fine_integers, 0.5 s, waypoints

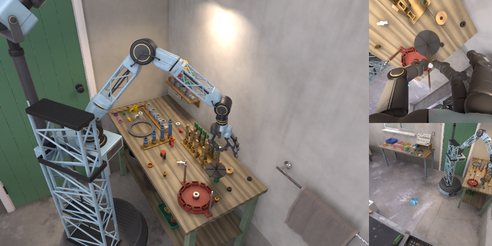R 325 -660 299, 2 -7 -100, 11 -99 7, 6, tips 0 -17 175, 30 94 176, 0 13 178, -30 94 176. Base. Camera -801 -874 1291, 75 29 -59, 39 -92 5
32468,-65986,29901,30695,1743,209,648,0,-1703,17513,3034,9424,17588,0,1276,17780,-3034,9422,17590,0,0,0

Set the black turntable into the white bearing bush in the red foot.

20698,-61092,29171,30771,1737,132,0,0,987,16125,3034,9432,17581,0,-2805,15194,-3034,9430,17583,-3,0,-2
